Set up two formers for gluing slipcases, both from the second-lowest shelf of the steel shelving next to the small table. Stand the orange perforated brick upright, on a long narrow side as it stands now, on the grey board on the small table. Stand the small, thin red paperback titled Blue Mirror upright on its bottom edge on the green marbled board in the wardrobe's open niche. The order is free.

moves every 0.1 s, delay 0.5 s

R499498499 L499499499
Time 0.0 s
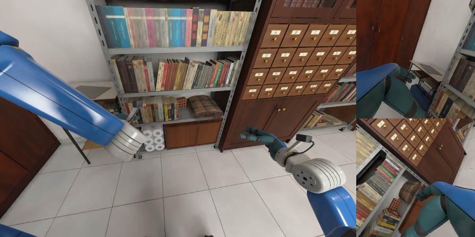C536 R568584342425512565565533568096t515488623i521606624m504606625e602617226 L443565348501546589599513492096t515512623i521394624m504394625e418487287 E499537

hold
L500501499
L502503499499500499500
L504507499498501498500e498506506
L505510498496501498500e496509508
L506514497495501498500e495512510
L508517497495502497500e496514512
L510521496494502496500e495517514
L511523495493502495500e494519515
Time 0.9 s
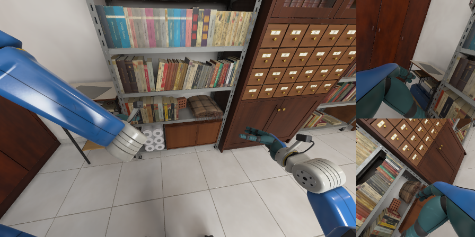C536 R568584342425512565565533568096t515488623i521606624m504606625e602617226 L444566348502546589599512492096t515512623i521394624m504394625e418488288 E499537

L513525493492502495500e493523516
L514527492491502494500e491526517
L515529491491502494500e490529518
L515530489490502493500e489532517
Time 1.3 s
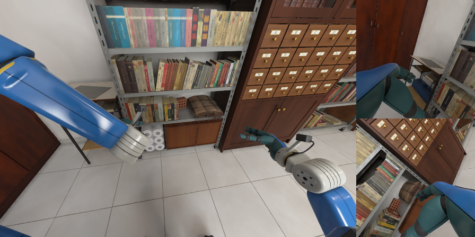C536 R568584342425512565565533568096t515488623i521606624m504606625e602617226 L447573347505552585599508489096t515512623i521394624m504394625e417492292 E499537

L516531487489502492500e488535516
L516531486489501491500e487537514
L517531485488501490500e486542513
L516531484488500489500e485543510
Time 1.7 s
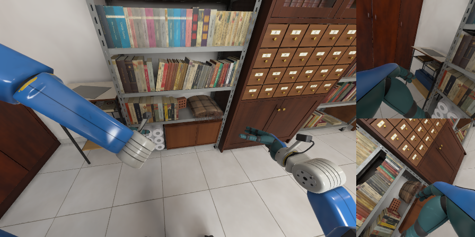C536 R568584342425512565565533568096t515488623i521606624m504606625e602617226 L452584344511561579599500486096t515512623i521394624m504394625e414500298 E499537

L516530483488500489500e484545508
L515529482488499488500e483548505
L514527482487498488500e481551501
L512525482487496487500e482550497
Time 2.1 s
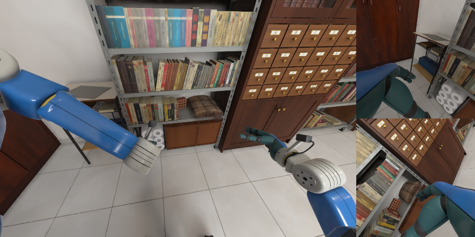C536 R568584342425512565565533568096t515488623i521606624m504606625e602617226 L459597339519570569598488486096t515512623i521394624m504394625e410514304 E499537

L510525482488495487500e481552494
L509523483488495487500e481552489
R500499499 L506522483488494487500e481554484
L503520484488492487500e481551480
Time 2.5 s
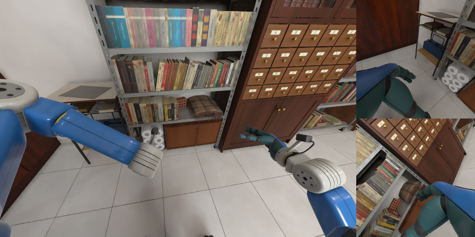C536 R568584342425512565565533568096t515488623i521606624m504606625e602617226 L466609332529577557595471490096t515512623i521394624m504394625e405532308 E499537

L499519484488491488500e481551475
L496519485489490488500e482549471
L493518485489490489500e482546467
L489518486489489489500e482543462
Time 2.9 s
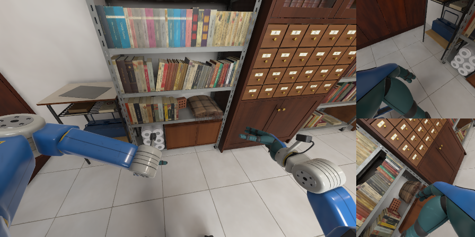C536 R568584342425512565565533568096t515488623i521606624m504606625e602617226 L471619325539580545589455503096t515512623i521394624m504394625e398552306 E499537

L486518486490488490500e484540459
L482519486490487491500e486536457
L479518485490486493500e487533455
L475518485490486494500e488529452
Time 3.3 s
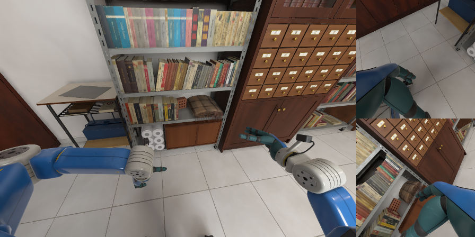C536 R568584342425512565565533568096t515488623i521606624m504606625e602617226 L471627319547580538579443522096t515512623i521394624m504394625e391572297 E499537

L473518484491486494500e489525450
L471518482492486495500e490521449
L469518481492486497500e492517450
L467517479492486498500e493512451
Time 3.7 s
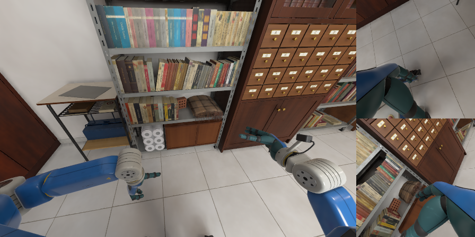C536 R568584342425512565565533568096t515488623i521606624m504606625e602617226 L465635313551579534566438543096t515512623i521394624m504394625e384587282 E499537

L466516478492486499500e494508452
L467514476492487499500e495504454
L467513475493488500500e497502455
L467512475493489501500e497499457
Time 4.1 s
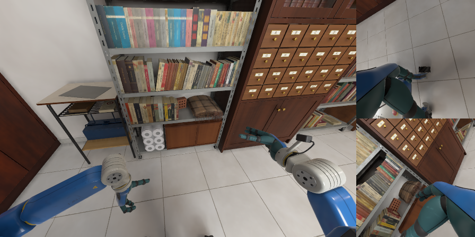C536 R568584342425512565565533568096t515488623i521606624m504606625e602617226 L454642307551579534551440562096t515512623i521394624m504394625e380597262 E499537

L467511474494489502500e499497460
L469509474494489502500e499494462
L470507474494490502500e499493465
L472505476495492502500e500492469
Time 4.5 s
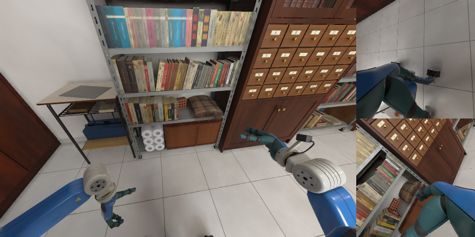C536 R568584342425512565565533568096t515488623i521606624m504606625e602617226 L441649298546582534537447577096t515512623i521394624m504394625e377601243 E499537

L474504476495493502500e500492471
L477503478495493503500e500491476
L480502480496494503500e501492479
L482501482497495502500e501492481
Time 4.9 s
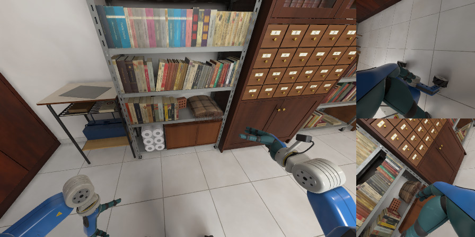C536 R568584343425512565565533568096t515488623i521606624m504606625e602617227 L428653289540585533526455585096t515512623i521394624m504394625e376600227 E499537

L485501484497496502500e501493483
L488500487497496502500e501494488
L490499490498497502500e501495491
L493499493499498501500
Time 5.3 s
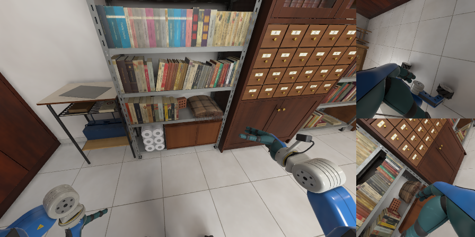C536 R568584343425512565565533568096t515488623i521606624m504606625e602617227 L418655280534589531518461590096t515512623i521394624m504394625e376597215 E499537

L496499495
L499499498
hold
hold
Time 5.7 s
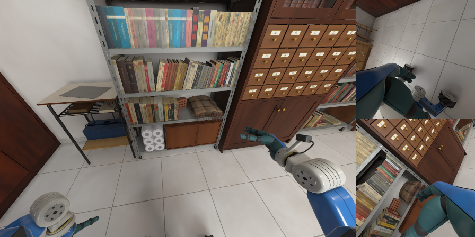C536 R568584343425512565565533568096t515488623i521606624m504606625e602617227 L412656274530591530514465593096t515512623i521394624m504394625e376594209 E499537

hold
hold
hold
L500498499
hold
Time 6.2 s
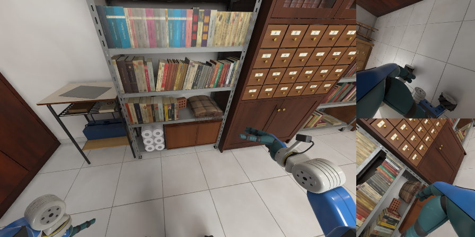C536 R568584343425512565565533568096t515488623i521606624m504606625e602617227 L411656273529591529513466593096t515512623i521394624m504394625e376593206 E499537

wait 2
E502500
E516498
E540495
E572491
E603487
E630484
E649481
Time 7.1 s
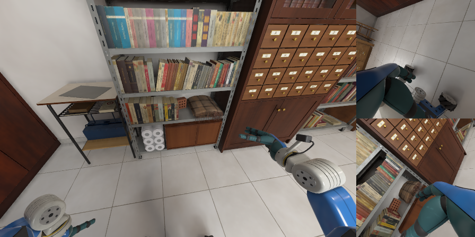C536 R568584342425512565565533568096t515488623i521606624m504606625e602617226 L411656272529591529513466593096t515512623i521394624m504394625e376593206 E499537

E661480
E663479
E655481
E639483
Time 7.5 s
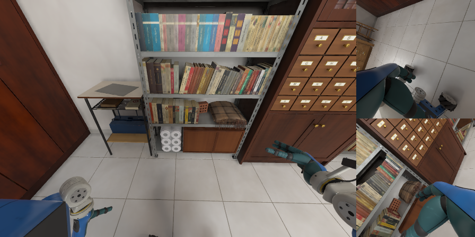C534 R593584322443512582580533550096t515488623i521606624m504606625e598618201 L423656292536591521535466587096t515512623i521394624m504394625e374593236 E513535

E614486
E584489
E550493
hold
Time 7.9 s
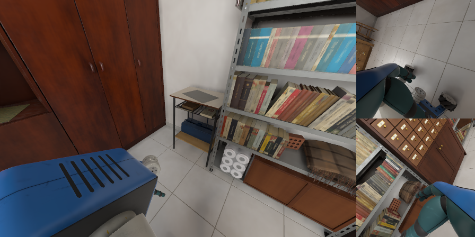C530 R629586244505512599594533492096t515488623i521606624m504606625e560620145 L476658323541591495581466548096t515512623i521394624m504394625e403595309 E551530

hold
hold
hold
hold
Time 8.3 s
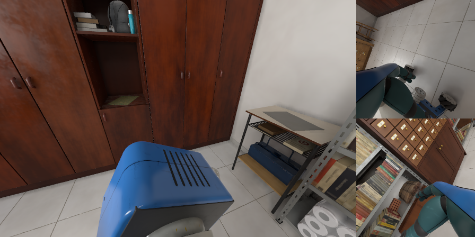C526 R619588174554512583577533445096t515488623i521606624m504606625e508621124 L527659321533591475594466500096t515512623i521394624m504394625e457596345 E581526

hold
E498500
E486502
E462504
E431507
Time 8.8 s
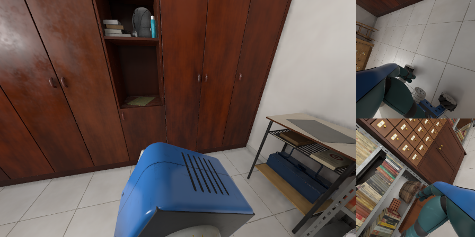C525 R614588164561512578572533439096t515488623i521606624m504606625e500621124 L535660318531591472594466492096t515512623i521394624m504394625e467597348 E586526

E400510
E373513
E352515
E340516
E337516
E344516
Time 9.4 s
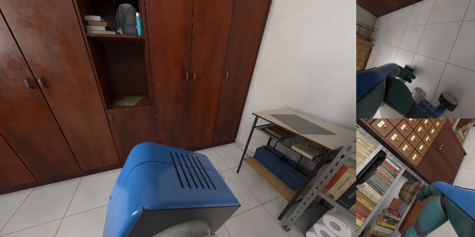C526 R621588179551512585579533448096t515488623i521606624m504606625e513621125 L523659322534591476594466504096t515512623i521394624m504394625e452596343 E579526

E361514
E384512
E416508
E450505
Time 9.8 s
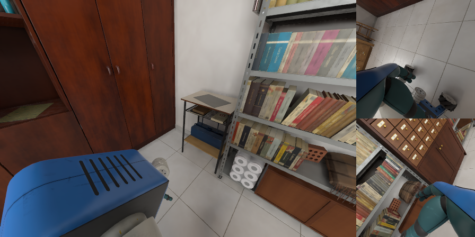C529 R628586255496512599594533500096t515488623i521606624m504606625e567620150 L468658321541591499577466555096t515512623i521394624m504394625e397595301 E546530

hold
hold
hold
hold
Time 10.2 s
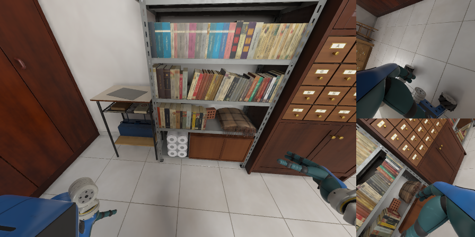C533 R588585326439512578577533555096t515488623i521606624m504606625e600618206 L420657288534591523530466589096t515512623i521394624m504394625e374594229 E510533

hold
hold
hold
R497498501501499500500
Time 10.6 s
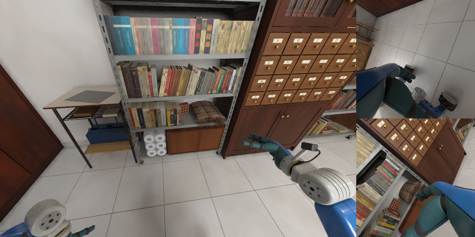C534 R570585341427512567567533567096t515488623i521606624m504606625e602618224 L411657274530591529515466593096t515512623i521394624m504394625e376593208 E500534

R490496504502498500500e502499506
R479493507503496500500e505498512
R468491510505494499500e508496519
R457489511507492499500e510494524
R447488510509489499500e512491529
R439488507510487499500e513488532
R434490502510485498500e513486534
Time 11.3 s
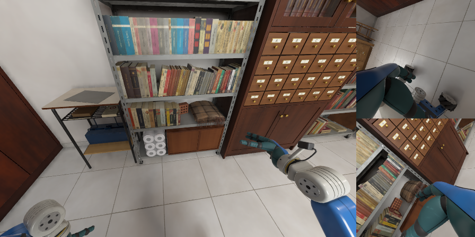C534 R568584342425511565565532569096t515488623i521606624m504606625e602618225 L411657273530591529515466593096t515512623i521394624m504394625e376593208 E500534

R431492495510483498500e513482535
R432497487509481498500e514480534
R435502481509480497500e514478533
R442506476508481497500e513476531
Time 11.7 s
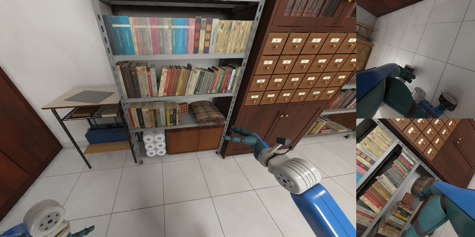C534 R549580346418506557557523579096t515488623i521606624m504606625e606616234 L411656273530591529515466593096t515512623i521394624m504394625e376593208 E500534

R450510473506481496500e512475527
R458513471504482496500e511476523
R468514473503484496500e509478519
R476513476502487497500e508481516
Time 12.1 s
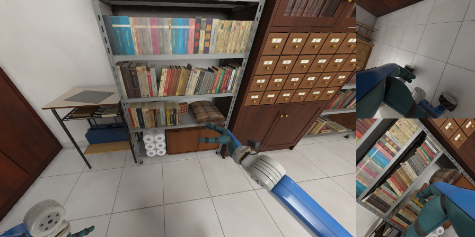C534 R522578343407503537537511592096t515488623i521606624m504606625e611610248 L411657273530591529515466593096t515512623i521394624m504394625e376593208 E500534

R484511481501490497500e507484512
R491507487501493498500e505489508
R496503492e503493504
hold
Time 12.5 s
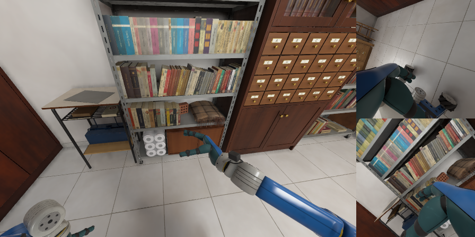C534 R503583332401505514515502599096t515488623i521606624m504606625e615602258 L411657273530591529515466593096t515512623i521394624m504394625e376593208 E500534

hold
hold
hold
hold
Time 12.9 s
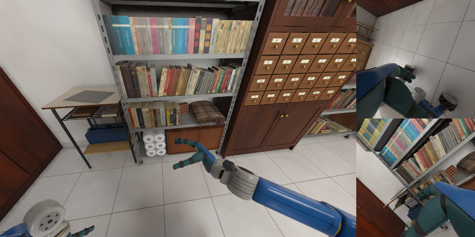C534 R497587325400509502502500600096t515488623i521606624m504606625e617596263 L411656273530591529515466593096t515512623i521394624m504394625e376593208 E500534

R501497499
hold
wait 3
Rt500496499i500505498m500502499
Rt500488495i500514493m500509495
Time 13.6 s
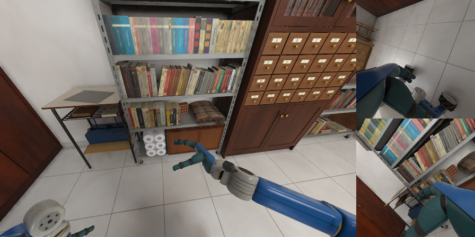C534 R497587325400509502502500600096t515488623i521606624m504606625e617595264 L411656273530591529515466593096t515512623i521394624m504394625e376593208 E500534

Rt499482489i500519488m500514491
Rt499481486i500518486m500520485
Rt504486487i500513488
Rt501493493m500510492
Rt500497497
hold
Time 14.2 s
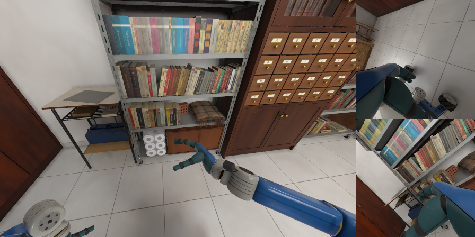C534 R497586325400509502502500600096t515484622i521610622m504609624e617595264 L411656273530591529515466593096t515512623i521394624m504394625e376593208 E500534

R500499499
R500502499e500504500 L500502500e500504501
R500509499e500510500 L500508500e500510501
R500516499e500517500 L501516499e500518501
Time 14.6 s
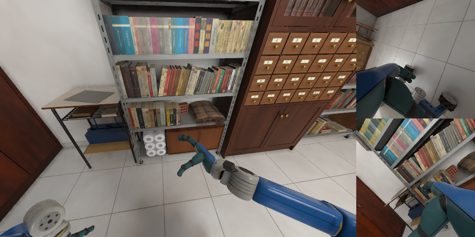C534 R497586325400509502502500600096t517465607i521629608m504629609e617595264 L411656273530591529515466593096t515512623i521394624m504394625e376593208 E500534

R500522499e500523499 L501522499e500522500
R501527499e499527497 L500527499e501525500
R501526499e499527497 L500527500e501525501
R500525499e499525498 L500525500e501525501
